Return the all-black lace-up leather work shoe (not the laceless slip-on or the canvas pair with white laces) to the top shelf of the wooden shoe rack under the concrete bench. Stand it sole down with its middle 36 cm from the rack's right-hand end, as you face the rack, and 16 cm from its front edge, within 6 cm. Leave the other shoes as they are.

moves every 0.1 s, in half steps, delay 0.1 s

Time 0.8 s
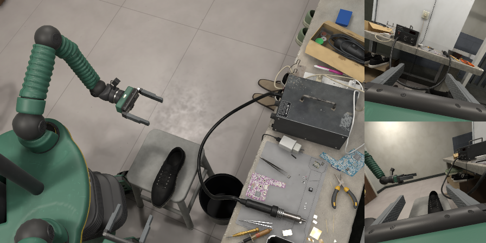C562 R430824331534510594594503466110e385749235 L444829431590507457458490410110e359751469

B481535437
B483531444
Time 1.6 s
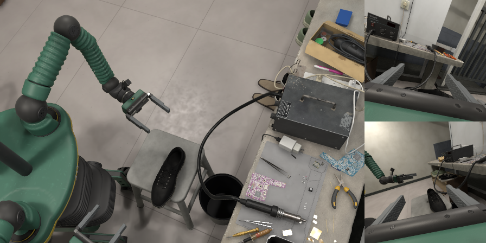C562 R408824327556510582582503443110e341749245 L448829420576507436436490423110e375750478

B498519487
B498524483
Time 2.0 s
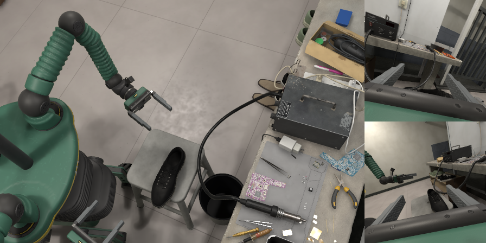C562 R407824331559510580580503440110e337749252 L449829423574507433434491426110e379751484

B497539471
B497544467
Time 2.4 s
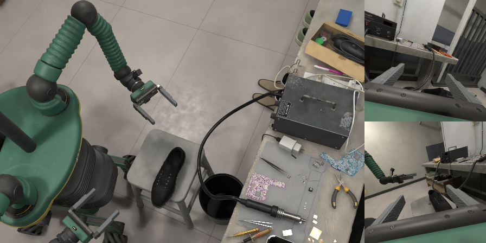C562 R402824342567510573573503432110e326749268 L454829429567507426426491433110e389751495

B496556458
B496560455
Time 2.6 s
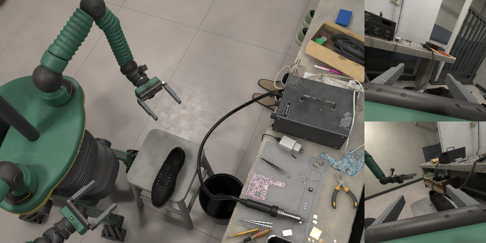C562 R400824349572510569569503428110e319749280 L458829433562507422422490438110e396751503

B497563453
B497566451
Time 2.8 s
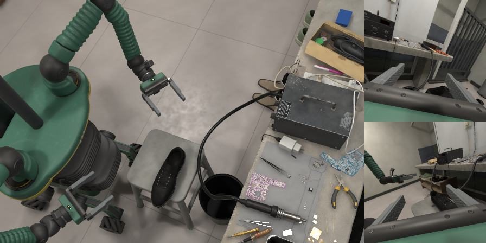C562 R398824358577510564564503423110e313749293 L461829437556507417418491444110e405751511

B496568449
B496569448
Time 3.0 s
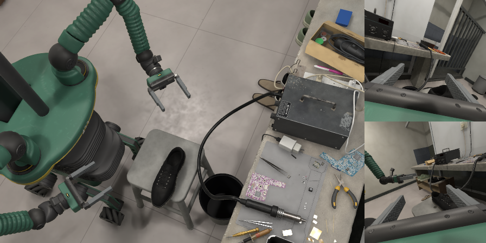C562 R397824367581510557557503418110e307749309 L466829441549507413414490450110e415751519

B497570447
B497571447
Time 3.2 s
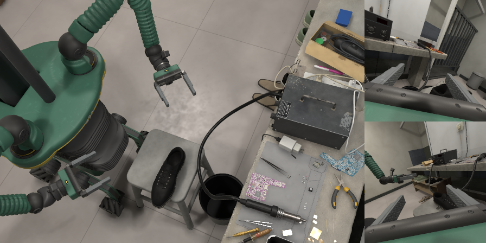C562 R396824374585510552552503415110e302749326 L470829444544507410411490456110e427751526

B497572446
B496572446
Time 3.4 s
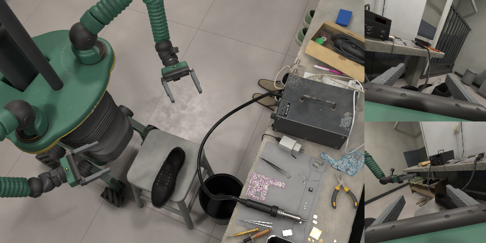C562 R396824384589510545545503411110e298749344 L476829447536507407408490463110e440751533

B496571447
B497570448
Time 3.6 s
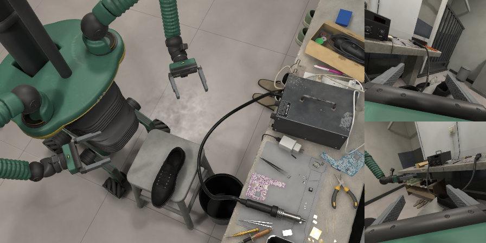C562 R397824396593510535535503406110e296749362 L483829451526507404404490473110e453751538

B497568449
B497566450
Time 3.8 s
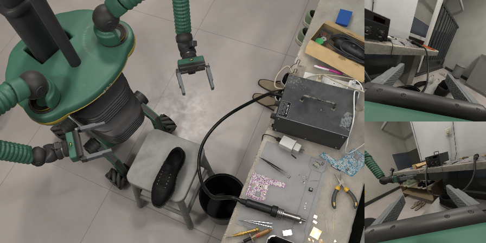C562 R399824403595510530529503404110e295749380 L488829452520507402403490479110e466751543

B497564452
B496561454
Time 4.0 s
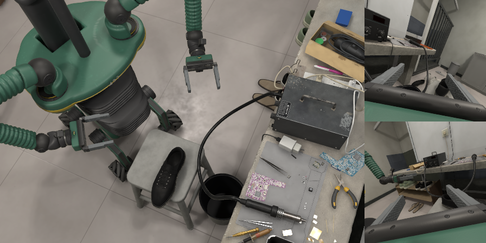C562 R401824412597510522522503402110e296749397 L494829454513507401401490487110e479751546

B496558456
B497555459
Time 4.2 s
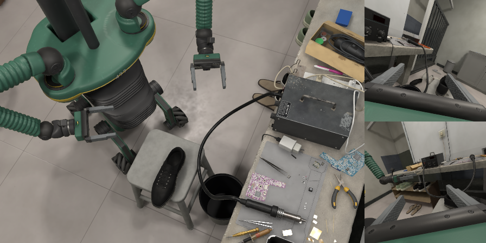C562 R405824422599510513513503401110e298749413 L500830456504507400401490496110e491751548

B497551462
B497546465
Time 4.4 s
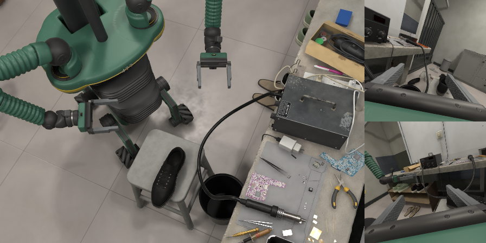C562 R408824429599510507507503400110e301749427 L505829456497507400400490502110e502751549

B497541469
B497536473
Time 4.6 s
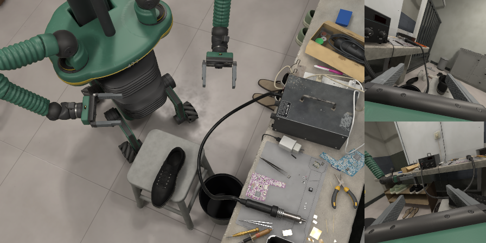C562 R411824435599510502501502400110e304749439 L509830457492507401401490507110e512751550

B498532476
B498527480
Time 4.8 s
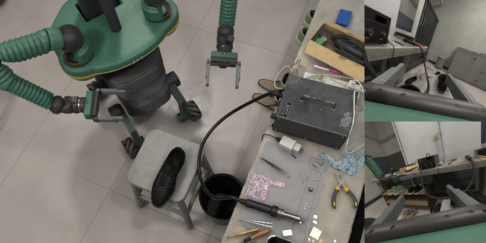C562 R413824439599510498497502400110e307749448 L513830457488507401401490511110e519751550

B498521484
B499515488
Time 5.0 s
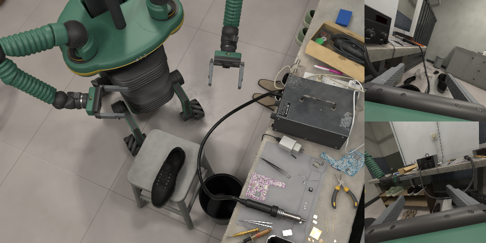C562 R415824442599510495494503400110e309749455 L515830457485507401401490514110e525750549

B500509493
B500504497
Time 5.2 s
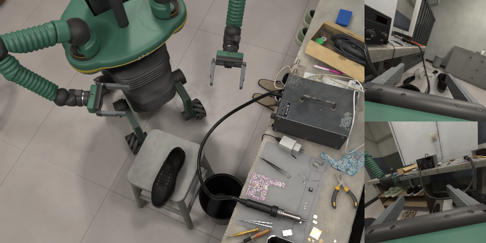C562 R416824443599510493493502400110e310749459 L516829457484507402402490516110e528750549

hold
hold
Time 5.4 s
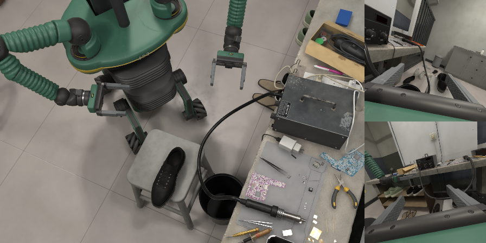C562 R416824443599510493493503400110e311749460 L516830457483507402402490516110e529750549

hold
hold
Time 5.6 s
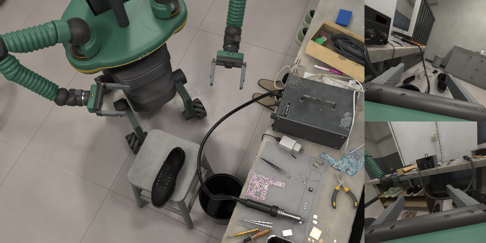C562 R416824443599510493493503400110e311749460 L516829456483507402402490516110e529750549

L487502488503502497500
L470510473507504496500
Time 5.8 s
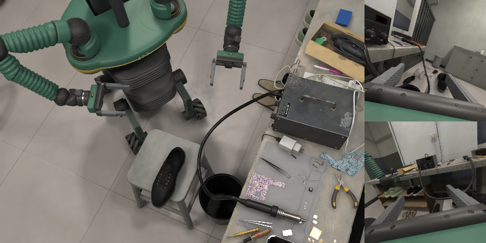C562 R416824443599510493493503400110e311749460 L516830456483507402402491516110e529751549

L456516459513506494500
L445522450517508493500
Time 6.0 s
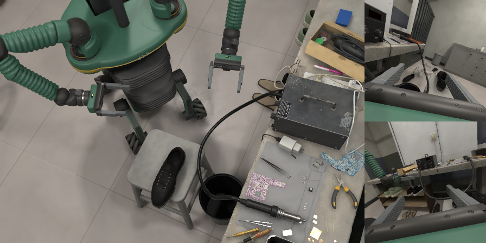C562 R416824443599510493493503400110e311749460 L513831454482510402402491517110e529750546

L437526441519510491500
L431528435520512490500
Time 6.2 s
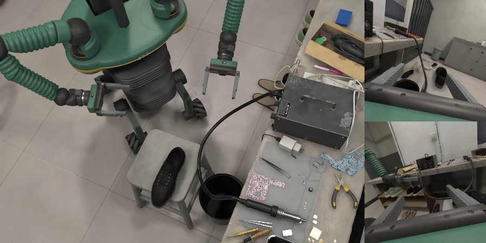C562 R416824443599510493493503400110e311749460 L506834446479518404402493520110e528749541

L429528435522512489500
L429528435522510489500
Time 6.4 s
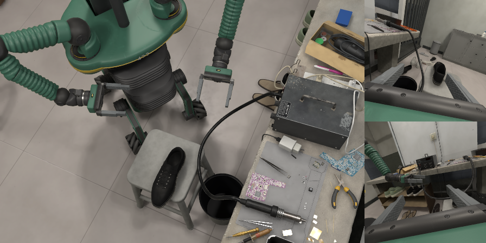C562 R416824443599510493493503400110e311749460 L498838439475526407403495525110e527748534

L430528436522510489500
L431528435522510489500
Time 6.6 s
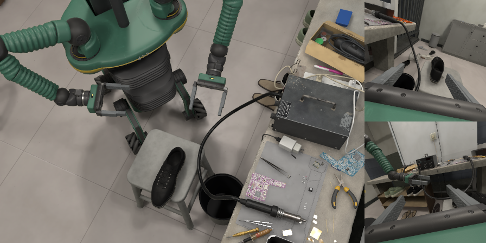C562 R416824443599510493493503400110e311749460 L493840433473532409404497527110e524747526

L431528435520510490500
L430528436520510490500
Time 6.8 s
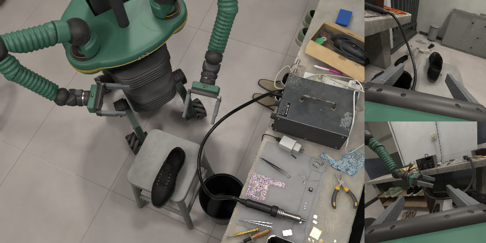C562 R416824443599510493493503400110e311749460 L483845424471543414405499532110e520746517

L431528438522510489500
L435526440522510489500
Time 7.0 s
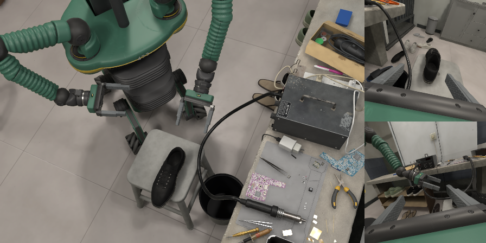C562 R416824443599510493493503400110e311749460 L476848417469550419407499536110e515746508

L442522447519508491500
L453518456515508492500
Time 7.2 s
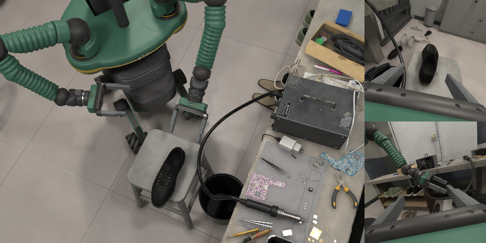C562 R415824443599510493493503400110e311749460 L469851410468557425408500539110e509745501

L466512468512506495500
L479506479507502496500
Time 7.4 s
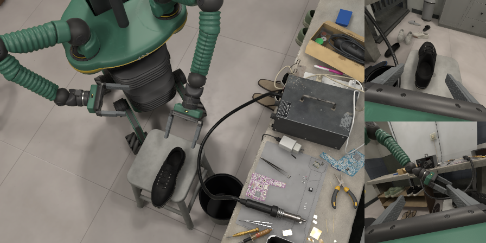C562 R415824443599510493493503400110e311749460 L464853406467562429409500542110e504746496

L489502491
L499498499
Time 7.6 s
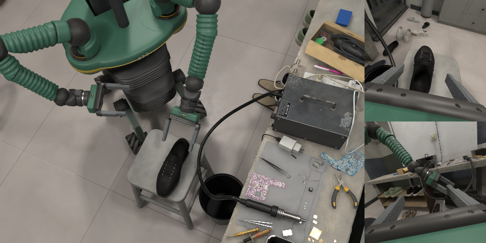C562 R415824443599510493493503400110e311749460 L462854404467564430409500543110e502746493

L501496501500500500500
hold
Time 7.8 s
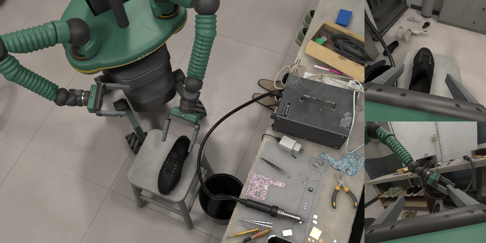C562 R415824443599510493493503400110e311749460 L462855404468564430409500542110e501746492

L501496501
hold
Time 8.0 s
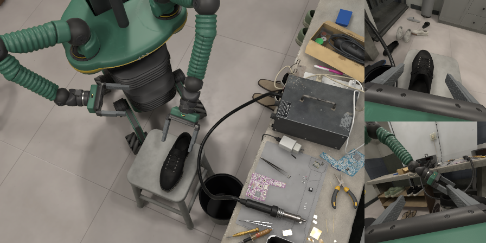C562 R415824443599510493493503400110e311749460 L462854404468564431409500542110e501746493

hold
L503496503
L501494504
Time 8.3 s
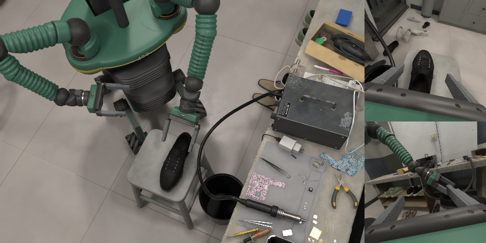C562 R415824443599510493493503400110e311749460 L462854404468564431409500542110e501746493

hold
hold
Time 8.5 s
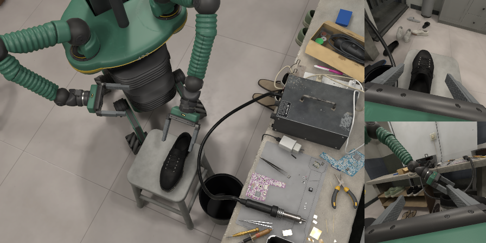C562 R415824443599510493493503400110e311749460 L462854404468564431409500542110e501746493

hold
L501512499494500502490
L500526494490500504500
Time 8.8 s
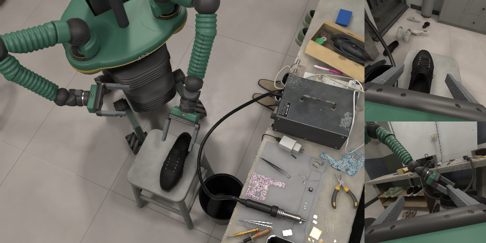C562 R415824443599510493493503400110e311749460 L462854404468564431409500542110e501746493

L502540493487500506500
L500546492485500508500e523572487
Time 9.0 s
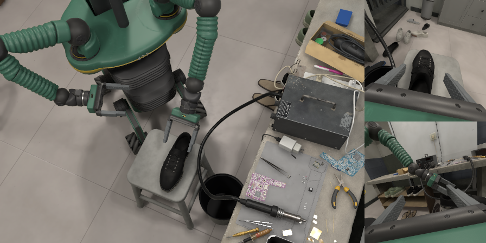C562 R415824443599510493493503400110e311749460 L462857403467561428409500542100e502750492

L500548494485500508500e523576490
L500544497488500505500e519570494
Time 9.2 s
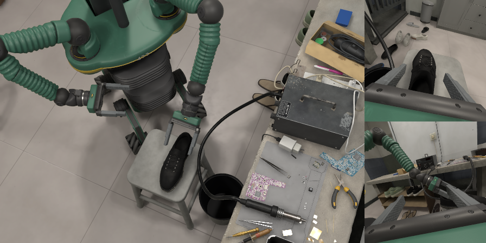C562 R415824443599510493493503400110e311749460 L462861402465558426409500543100e505757490

L499534499491498502500
L499522499494498502500
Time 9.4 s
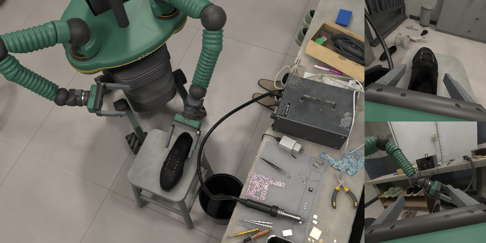C562 R416824443599510493493503400110e311749460 L462868402464552423410500543100e507765490

L500510500
hold
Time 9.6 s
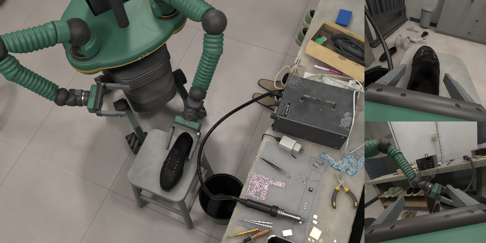C562 R415824443599510493493503400110e311749460 L462871401464550422409500542100e507769489

hold
L500496503500500500460
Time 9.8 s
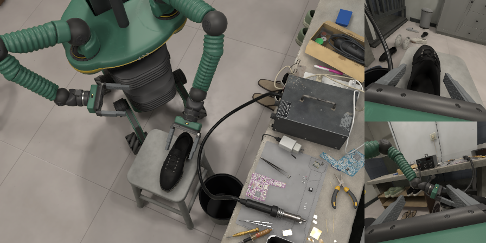C562 R415824443599510493493503400110e311749460 L462871401464550421409500542100e507770489

L501496501500500500460
L501498501500500500460
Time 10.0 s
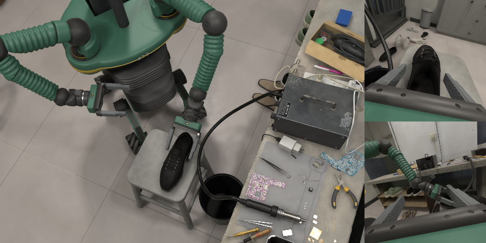C562 R415824443599510493493503400110e311749460 L462871401464550421409500542093e507770489

L500498500500500500460
L500498500500500500490
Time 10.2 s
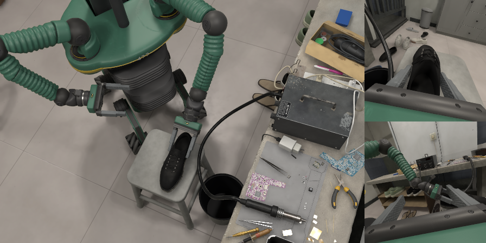C562 R415824443599510493493503400110e311749460 L462871401464550421409500542072e507770489

L500498500500500500490
L501498501500500500490
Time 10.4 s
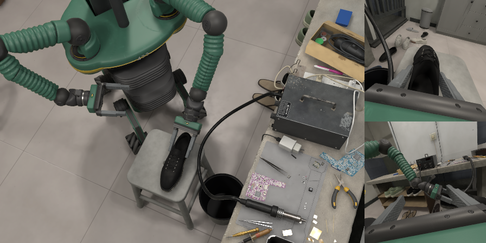C562 R415824443599510493493503400110e311749460 L462871401464550421409500542069e507770489

L500498503500500500490
hold
hold
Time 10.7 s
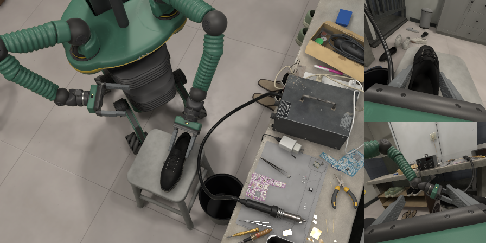C562 R415824443599510493493503400110e311749460 L462871401464550421409500542067e507769489

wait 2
L501478501
L504456507
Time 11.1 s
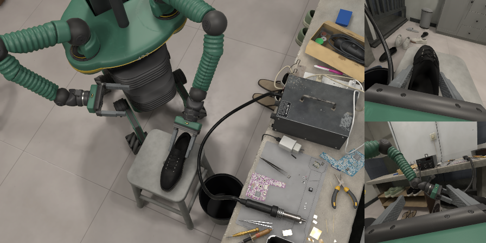C562 R415824443599510493493503400110e311749460 L462871401464550421409500542067e507769489

L514440528
L527442554
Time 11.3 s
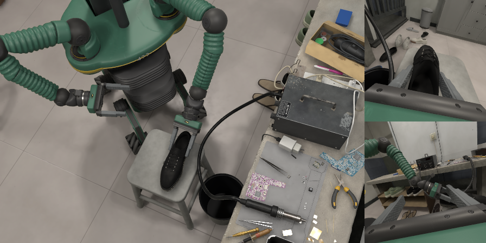C562 R416824443599510493493503400110e311749460 L462867402464551422409500542067e507765490

L538460576
L546478590
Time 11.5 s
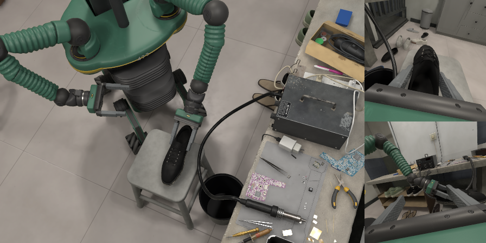C562 R415824443599510493493503400110e311749460 L465862408464551422409500542067e509759494

L550488598
L550490598
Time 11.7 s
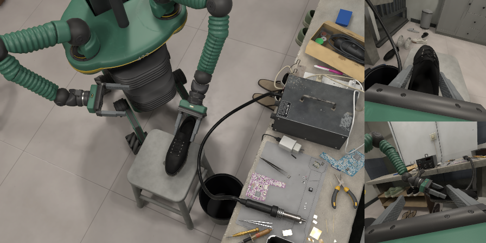C562 R415824443599510493493503400110e311749460 L470859417464551422409500542067e513755500

L548490596
L550490598
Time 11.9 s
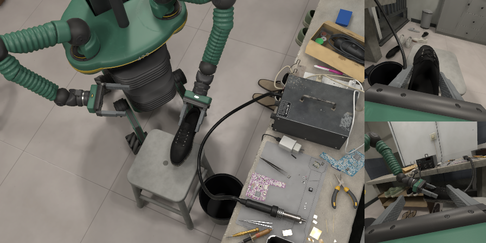C562 R416824443599510493493503400110e311749460 L475859428464551422409500542067e517752507

L551490599
L548490599
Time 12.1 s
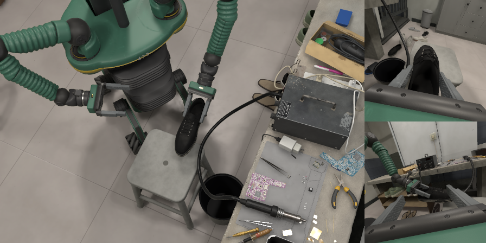C562 R416824443599510493493503400110e311749460 L480858438464551422409500542067e521750514

L548490599
L550490598
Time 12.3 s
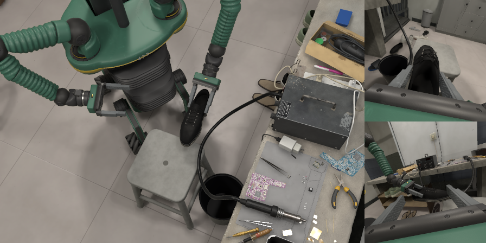C562 R416824443599510493493503400110e311749460 L485857449464551422409500542067e523748522

L551492596499498501500
L554494597499494501500
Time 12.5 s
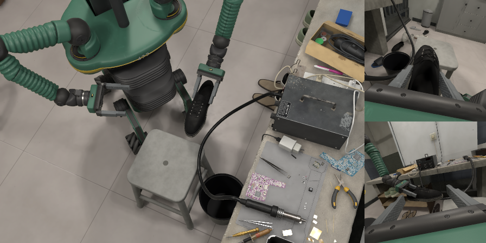C562 R416824443599510493493503400110e311749460 L491856459464551422409500542067e524746529

L557498597499490501500
L558500595500486500500
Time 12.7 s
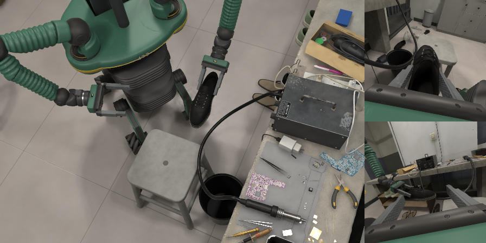C562 R416824443599510493493503400110e311749460 L496856470465550421408500540067e525745535

L561504593500482500500
L564510590499476501500
